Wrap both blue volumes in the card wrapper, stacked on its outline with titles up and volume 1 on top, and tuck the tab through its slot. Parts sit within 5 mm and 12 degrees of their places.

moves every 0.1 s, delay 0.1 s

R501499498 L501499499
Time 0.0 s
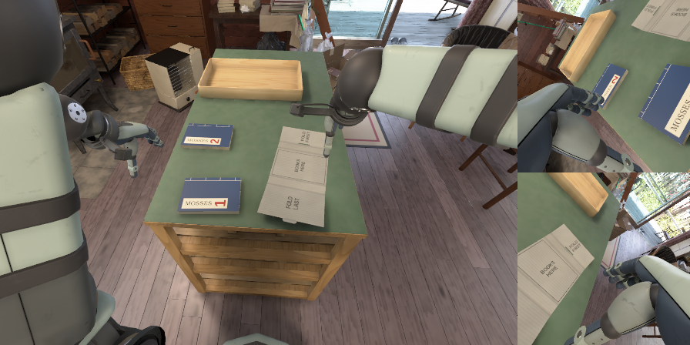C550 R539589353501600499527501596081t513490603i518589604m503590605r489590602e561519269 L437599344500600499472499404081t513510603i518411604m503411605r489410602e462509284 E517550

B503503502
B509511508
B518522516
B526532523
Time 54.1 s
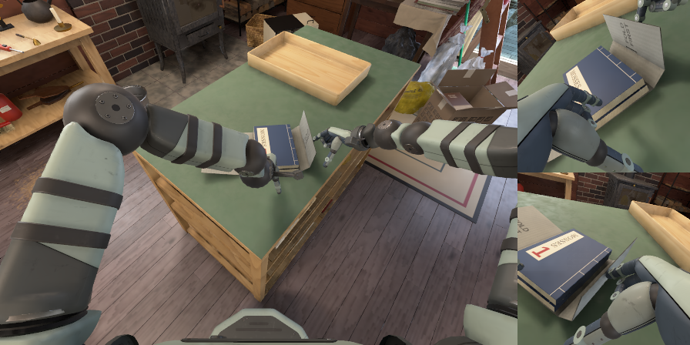C554 R543635369447584486474500597061t513489603i513589604m505537563r492534556e598558295 L513644351531595502509500400061t513510603i513412604m505463563r491467555e452552307 E500554

R467495497
R471499497i501500500
R477501497
R484500497
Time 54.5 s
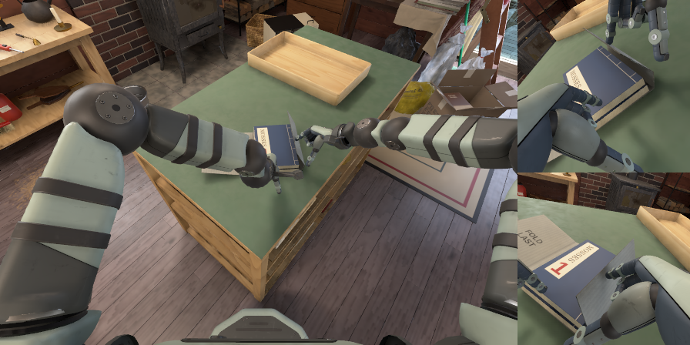C554 R530634368447584486474500597061t513489603i513588604m505537563r492534556e593555298 L513644351531595502509500400061t513510603i513412604m505463563r491467555e453552307 E500554

R491500498e497504503
R496500498e499505502
hold
R499499499i500503499
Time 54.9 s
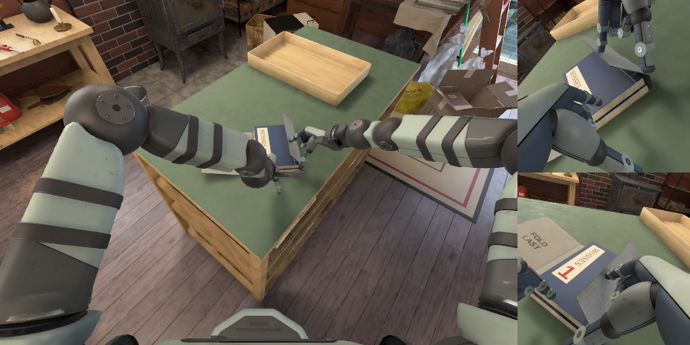C554 R527634368447584486474500597060t513489603i513587604m505537563r492534556e591556299 L513644351531595502509500400061t513510603i513412604m505463563r491467555e453552307 E500554

hold
hold
R501499499
R506498499 L502500498501499499500
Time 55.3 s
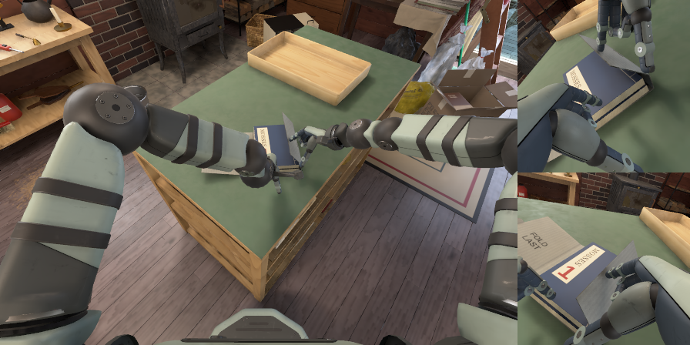C554 R527634368447584486474500597061t513489603i513590604m505537563r492534556e591556299 L513644351531595502509500400061t513510603i513412604m505463563r491467555e453552307 E500554

R515496498500498500500 L510501495501498497500
R525496496500496500500 L521503493501497495500
R534499493500494500500i499500500 L534505494501494493500
R538503491500493500500 L544507496501493493500
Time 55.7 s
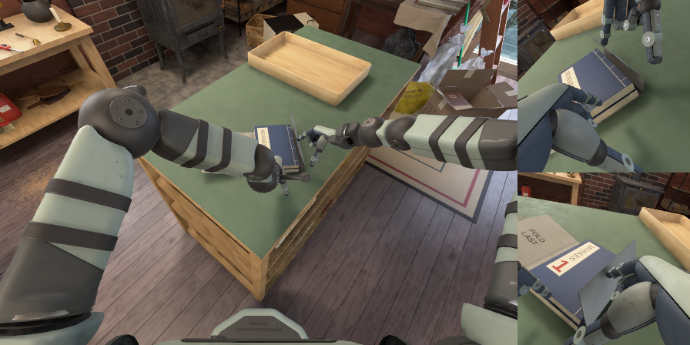C554 R536633367448584484471500596062t513489603i513590603m505537563r492534556e595555297 L520645349536593505512500401061t513510603i513412604m505463563r491467555e456554307 E500554

R535508491500493500500i500499500 L542508502501493496500
R528511492500493500500 L533508510500494499500
R520514493500494499500 L521509515
R514513494500496499500 L512509515e512523499
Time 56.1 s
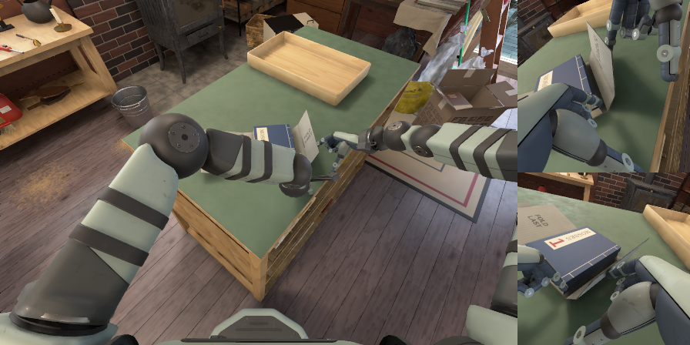C554 R548636364449584479462500592061t513489603i513589604m505537563r492534556e599558293 L534648352539592508521500402061t513510603i513412604m505463563r491467555e470562306 E500554

R507510496500497500500 L507510510e505524501
R501507498 L505511505
R493503498 L505509501
R487500498 L502507499i500499500e501513500
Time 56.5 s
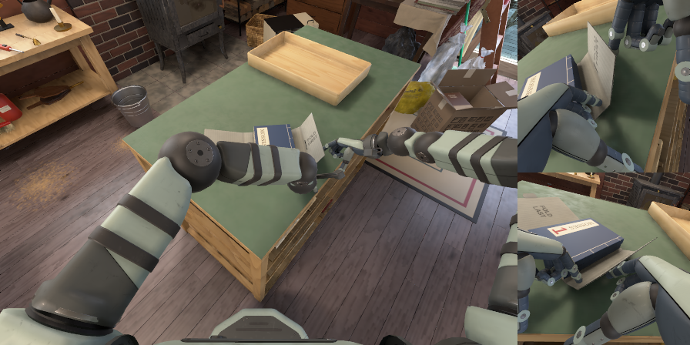C554 R552641363451584477458500591061t513489603i513589603m505537563r492534556e601562293 L540653357539592509522500402060t513510603i513412604m505463563r491467555e474570305 E500554

R483499498 L501506499e499512501
R482499498 L499504499e498508501
R485498499 L498500499
R490498499i501500500 L497497497
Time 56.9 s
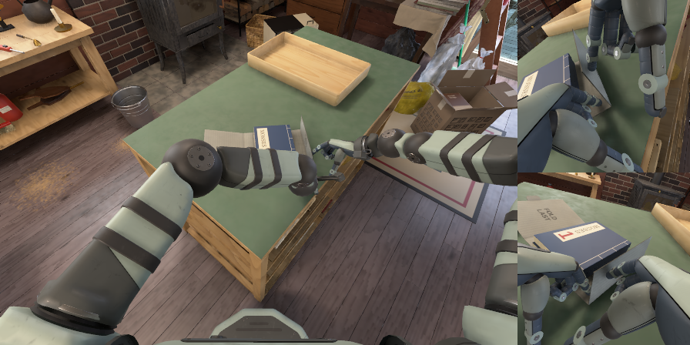C554 R546642362451584477458500591061t513489603i512589603m505537563r492534556e599562295 L540656357539591509522500403061t513510603i513411604m505463563r491467555e474574306 E500554

R494498499 L496492492
R495497499i501500500 L493488486
R493495500500501500500i501499500 L488486481500502502500
R490495501500502500500i501498501 L482487480500505504500
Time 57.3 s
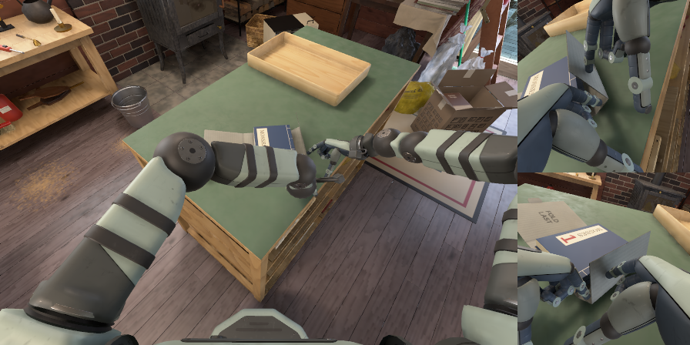C554 R543641362450584477458500591061t513489603i513589603m505537563r492534556e598561295 L538652353539592509522500402061t513510603i513412604m505463563r491467555e471571306 E500554

R486496504500503500500i500497501 L475488484499508507500
R484497506500504499500i500496501 L468489490498508509500
R484499506500505499500i500496501 L459491497498506509500
R485501505500504500500i500496501e494505504 L453491502499504508500
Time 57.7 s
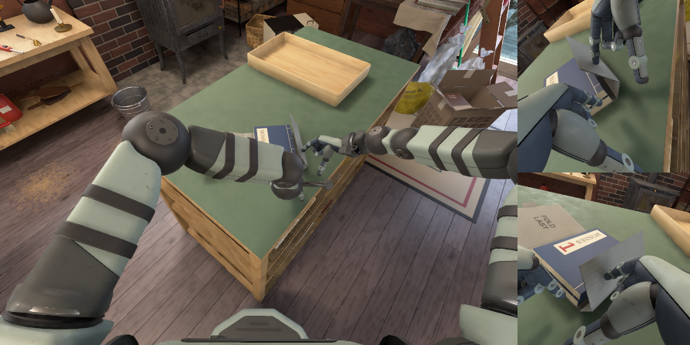C554 R538640365450584479462500593059t513489603i513584605m505537563r492534556e595560297 L527648347530595504511500401060t513510603i513412604m505463563r491467555e464563308 E500554

R486503504500504500500i500497501 L449492505499502507500
R487503504501504500500i500497501 L447492507499501507500
R487503504501503500500 L446491508499500507500
R489503503500503500500 L447492509499501507500
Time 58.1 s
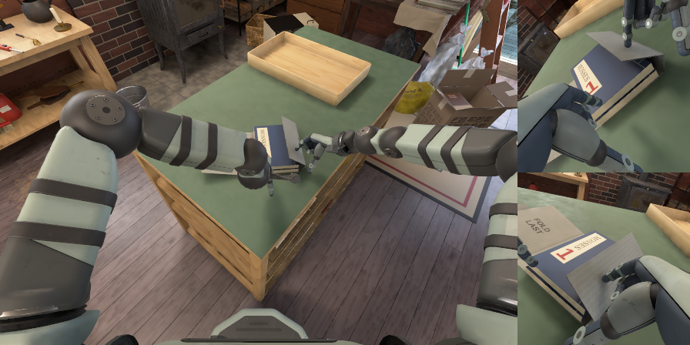C554 R532641367448584483468500595056t513489603i513580606m505537563r492534556e593561299 L505644350520598502508500400060t513510603i513412604m505463563r491467555e449555308 E500554

R492502502500503500500 L448494512500503507500
R494502500500502500500i499501500 L449495516500504507500
R497502499 L450496519500505507500
R499502499i500502499 L450497521500507507500
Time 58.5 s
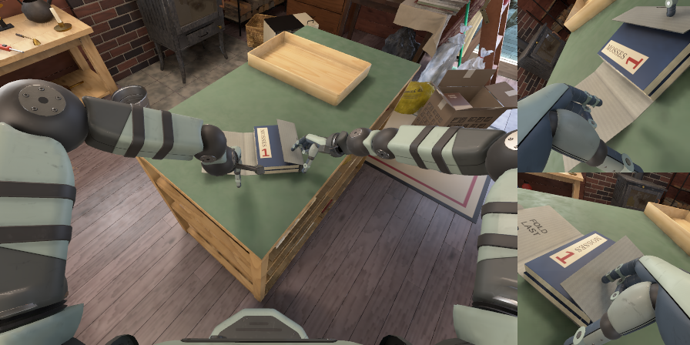C554 R530642368448584485471500596056t513489603i513579606m505537563r492534556e591562300 L485642355511599501505500400060t513510603i513412604m505463563r491467555e434549305 E500554

R500502499500501500500i500502499 L451497521500507507500
R500502498i500503499 L451498521500507508500
R501502497 L452498520501507508500
R503502498500501500500 L456499518501507508500
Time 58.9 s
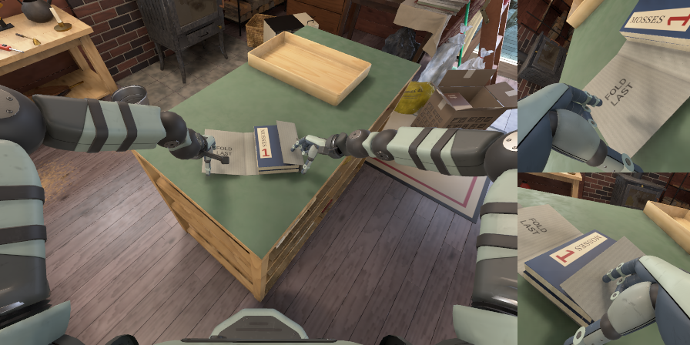C554 R530643368447584485472500596057t513489603i513581605m505537563r492534556e591562300 L461641365498600500493500400060t513510603i513412604m505463563r491467555e423548302 E500554

R507502497 L463503513501506508500
R510502496500501500500i500499500 L470507509501505508500e493508500
R511501496500501500500i499498500 L479512505501504507500
R509501497 L486514502501503506500
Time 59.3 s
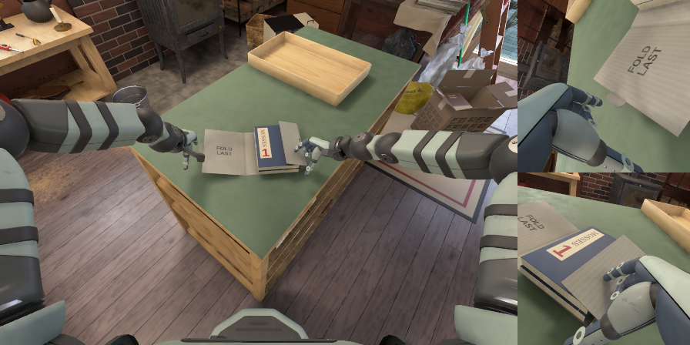C554 R533644367447584486473499596058t513489603i513583605m505537563r492534556e593563299 L446643370487599502485500401060t513510603i513412604m505463563r491467555e418549300 E500554

R505501497i499498501 L494512500
Ri500497501 L498510499
R501500498i500496501
L500501499
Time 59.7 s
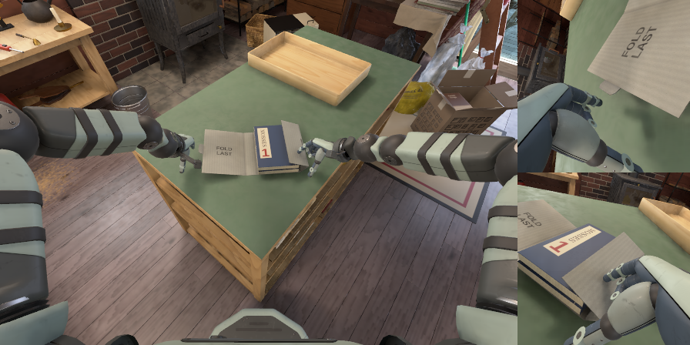C554 R535645367447584486474499596058t513489603i513582606m505537563r492534556e595563298 L443649371483599503483500402060t513510603i513412604m505463563r491467555e418552301 E500554

hold
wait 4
R500500499
hold
hold
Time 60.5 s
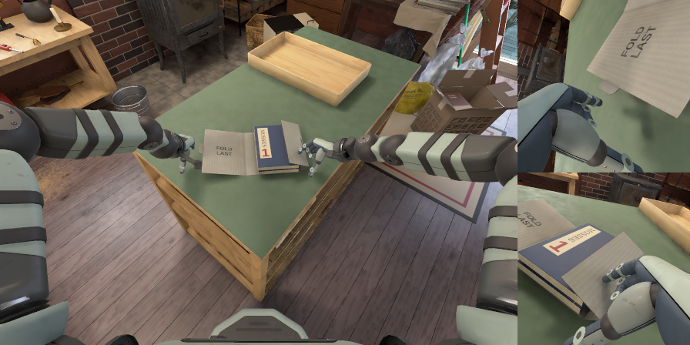C554 R535645367447584486474499596057t513489603i513580606m505537563r492534556e595563298 L443649371483599503483500401060t513510603i513412604m505463563r491467555e418553301 E500554

Ri500499500
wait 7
Ri500498500
hold
hold
Ri500498501
hold
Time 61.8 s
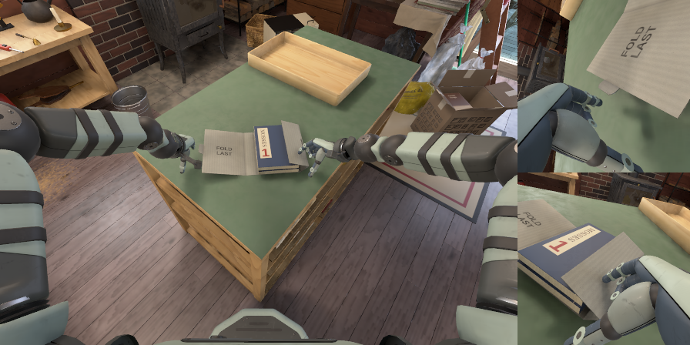C554 R535645367447584486474499596056t513489603i513580605m505537563r492534556e595563298 L443649371483599503483500401060t513510603i513412604m505463563r491467555e418553301 E500554

hold
Ri500498500
hold
Ri500499500
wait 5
Ri501500500
Ri501500500
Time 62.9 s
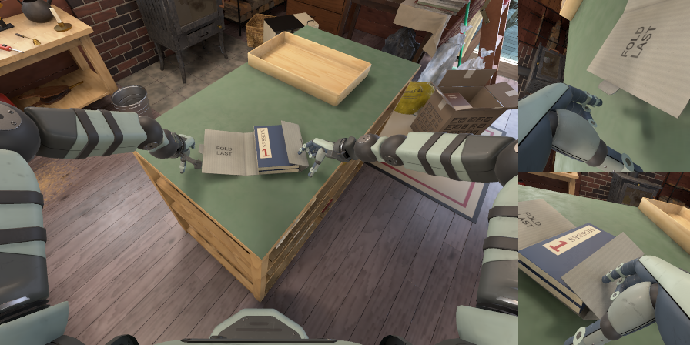C554 R535645367447584486474499596056t513489603i513579606m505537563r492534556e595563298 L443649371483599503483500401060t513510603i513412604m505463563r491467555e418553301 E500554

Ri500501500
hold
Ri499500500
hold
hold
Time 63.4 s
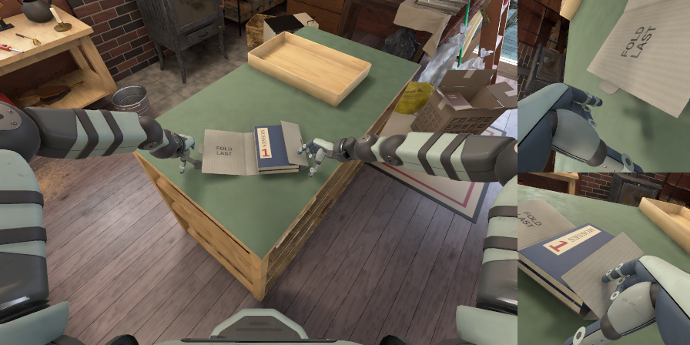C554 R535645367447584486474499596056t513489603i513580606m505537563r492534556e595563298 L443649371483599503483500401060t513510603i513412604m505463563r491467555e418553301 E500554

Ri500501500
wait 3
Ri499501499
Ri499502499
hold
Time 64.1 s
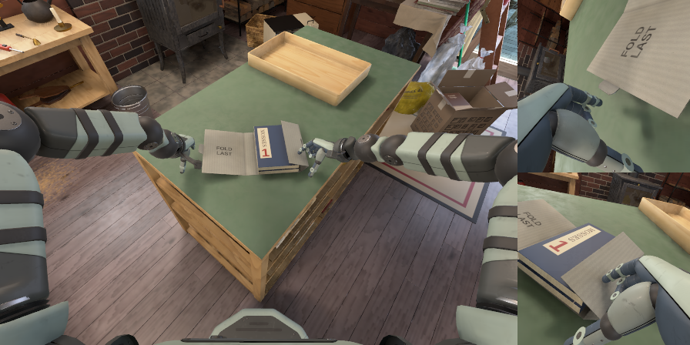C554 R535645367447584486474499596057t513489603i513580606m505537563r492534556e595563298 L443649371483599503483500401060t513510603i513412604m505463563r491467555e418553301 E500554

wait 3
Ri501500500
hold
Ri500499500
hold
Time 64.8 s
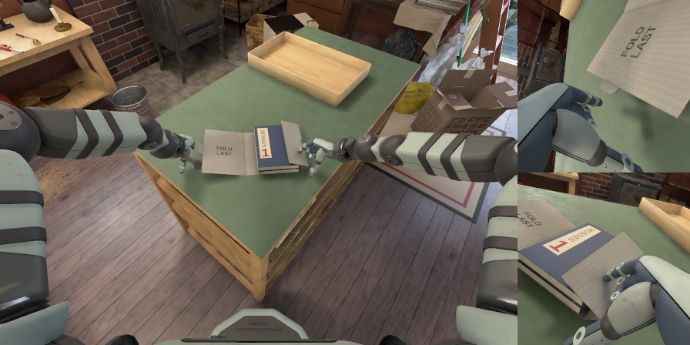C554 R535645367447584486474499596057t513489603i513581605m505537563r492534556e595563298 L443649371483599503483500401060t513510603i513412604m505463563r491467555e418553301 E500554

Ri500498501
hold
Ri500498501
Ri500498500
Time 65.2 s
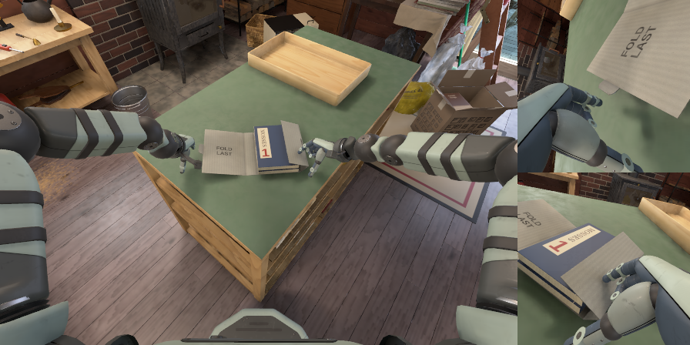C554 R535645367447584486474499596057t513489603i513581606m505537563r492534556e595563298 L443649371483599503483500401060t513510603i513412604m505463563r491467555e418553301 E500554

hold
L502499499
L504500499
L507500498
L509500498
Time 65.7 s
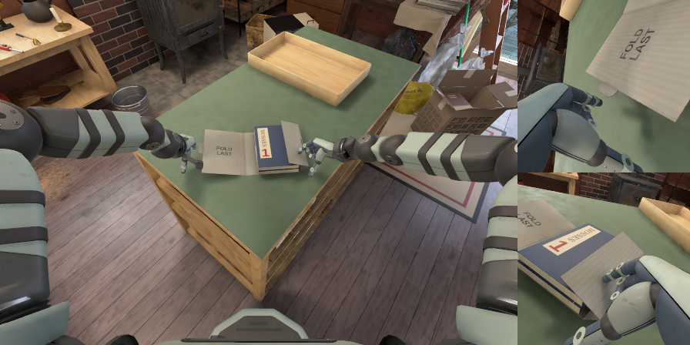C554 R535645367447584486474499596057t513489603i513580606m505537563r492534556e595563298 L444649371483599503483500401060t513510603i513412604m505463563r491467555e418553301 E500554

L510500499
L509500499
L508502499
L507503499
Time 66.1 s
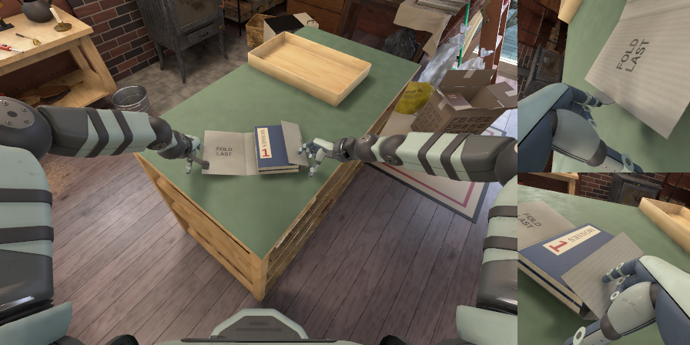C554 R535645367447584486474499596056t513489603i513580606m505537563r492534556e595563298 L448649371483599503483500401060t513510603i512412604m505463563r491467555e421553302 E500554

Ri500498500 L506505500
L505506500
Ri499498501 L504506499
L504505499i501498499
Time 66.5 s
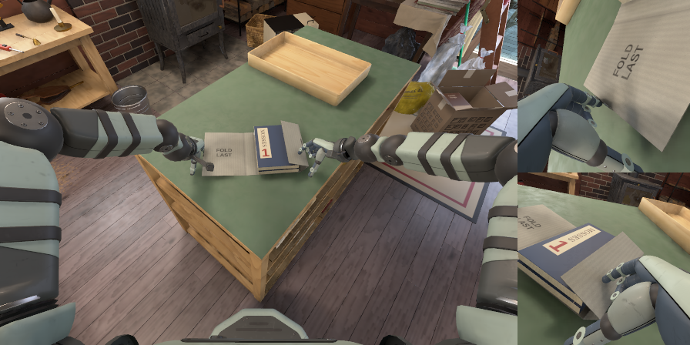C554 R535645367447584486474499596056t513489603i513579606m505537563r492534556e595563298 L451652371483599503483500401060t513510603i512412604m505463563r491467555e423555304 E500554

L504503499
L503502499
L501501499500500499500i501496499
Ri500501499 L498500498500499497500
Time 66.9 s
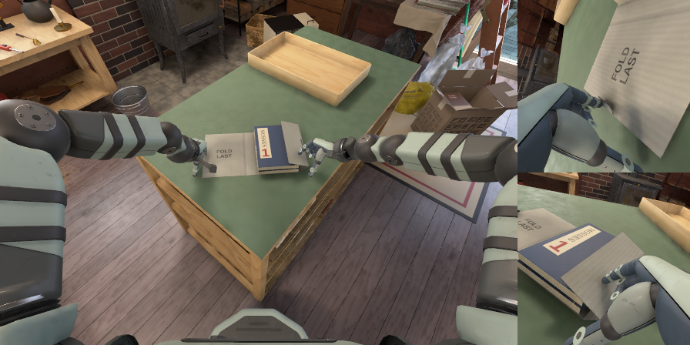C554 R535645367447584486474499596056t513489603i513579606m505537563r492534556e595563298 L452653371483599503483500401060t513510603i513414605m505463563r491467555e424556305 E500554

L493499497499498494500i501495498
Ri500502499 L490498496499497490500
L490499494498496487500i500499500
Ri501502500 L491500491498496485500i499500500
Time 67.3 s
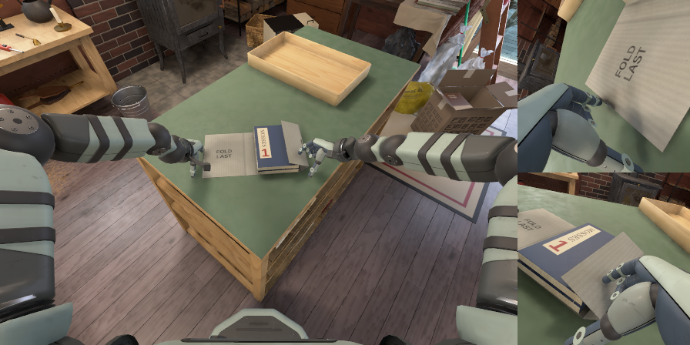C554 R535645367447584486474499596056t513489603i513580606m505537563r492534556e595563298 L450653370494600501487501401061t513510603i513411604m505463563r491467555e419556303 E500554

Ri501501500 L494501490498495484500
L495501490498495484500
L497502490498495484500
L498502490499495483500
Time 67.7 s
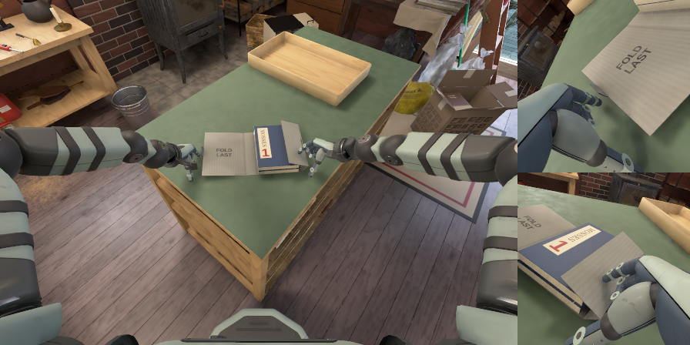C554 R535645367447584486474499596057t513489603i513581606m505537563r492534556e595563298 L448654366517598499494500400061t513510603i512411604m505463563r491467555e409559298 E500554

Ri500499500 L500501489499494483500e478517487
L500501489498495483500
L501501491498495483500
L502502492499495483500
